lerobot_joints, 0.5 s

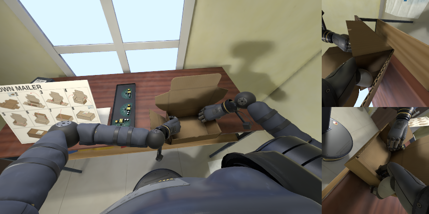R joints -28 57 18 119 82 -71 -76, 350 -366 842, 22 -16 -96, 14 98 -13, 26, tips 14 30 122, 21 71 124, 5 71 124, -12 72 121, -27 74 110. L joints 61 8 -106 111 5 -61 8, 387 -147 839, 74 -3 -67, 15 98 12, 0, tips 15 -37 125, 20 -50 125, 3 -48 123, -12 -47 120, -27 -48 108. Torso joints 705. Base. Head -16 54. Camera 117 -19 1407, 57 -16 -81, -28 -96 0
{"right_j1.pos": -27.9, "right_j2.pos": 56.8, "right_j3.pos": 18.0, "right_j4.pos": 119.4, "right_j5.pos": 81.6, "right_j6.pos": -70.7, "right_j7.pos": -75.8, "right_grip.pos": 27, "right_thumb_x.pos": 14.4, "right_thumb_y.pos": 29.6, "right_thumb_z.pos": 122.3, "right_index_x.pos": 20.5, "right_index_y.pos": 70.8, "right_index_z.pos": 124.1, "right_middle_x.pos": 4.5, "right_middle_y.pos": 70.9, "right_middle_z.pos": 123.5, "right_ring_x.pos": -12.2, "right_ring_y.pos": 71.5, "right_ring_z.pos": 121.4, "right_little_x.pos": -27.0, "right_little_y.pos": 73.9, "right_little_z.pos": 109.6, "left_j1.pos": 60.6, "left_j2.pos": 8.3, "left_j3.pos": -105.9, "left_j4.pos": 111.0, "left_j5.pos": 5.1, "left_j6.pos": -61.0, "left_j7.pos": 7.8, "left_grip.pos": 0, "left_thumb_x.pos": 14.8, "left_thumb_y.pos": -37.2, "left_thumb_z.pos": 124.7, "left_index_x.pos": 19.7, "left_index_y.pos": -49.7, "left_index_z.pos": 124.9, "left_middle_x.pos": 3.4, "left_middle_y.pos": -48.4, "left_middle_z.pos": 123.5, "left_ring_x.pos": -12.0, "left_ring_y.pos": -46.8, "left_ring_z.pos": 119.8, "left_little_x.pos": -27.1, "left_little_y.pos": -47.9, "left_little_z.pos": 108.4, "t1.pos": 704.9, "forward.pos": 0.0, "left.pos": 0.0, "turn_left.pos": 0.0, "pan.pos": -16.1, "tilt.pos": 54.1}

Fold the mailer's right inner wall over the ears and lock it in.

{"right_j1.pos": -28.9, "right_j2.pos": 54.0, "right_j3.pos": 21.6, "right_j4.pos": 115.1, "right_j5.pos": 89.5, "right_j6.pos": -71.4, "right_j7.pos": -83.0, "right_grip.pos": 0, "right_thumb_x.pos": 18.4, "right_thumb_y.pos": 58.2, "right_thumb_z.pos": 112.2, "right_index_x.pos": 19.9, "right_index_y.pos": 52.5, "right_index_z.pos": 119.6, "right_middle_x.pos": 4.5, "right_middle_y.pos": 59.8, "right_middle_z.pos": 121.8, "right_ring_x.pos": -12.2, "right_ring_y.pos": 66.4, "right_ring_z.pos": 120.7, "right_little_x.pos": -27.8, "right_little_y.pos": 67.3, "right_little_z.pos": 109.6, "left_j1.pos": 59.9, "left_j2.pos": 8.4, "left_j3.pos": -107.0, "left_j4.pos": 109.3, "left_j5.pos": 4.8, "left_j6.pos": -60.4, "left_j7.pos": 7.9, "left_grip.pos": 0, "left_thumb_x.pos": 19.4, "left_thumb_y.pos": -71.9, "left_thumb_z.pos": 107.7, "left_index_x.pos": 19.3, "left_index_y.pos": -33.4, "left_index_z.pos": 117.0, "left_middle_x.pos": 4.3, "left_middle_y.pos": -43.5, "left_middle_z.pos": 120.6, "left_ring_x.pos": -12.0, "left_ring_y.pos": -46.4, "left_ring_z.pos": 119.6, "left_little_x.pos": -26.7, "left_little_y.pos": -47.5, "left_little_z.pos": 109.0, "t1.pos": 703.7, "forward.pos": 0.1, "left.pos": 0.0, "turn_left.pos": 0.0, "pan.pos": -16.0, "tilt.pos": 54.1}
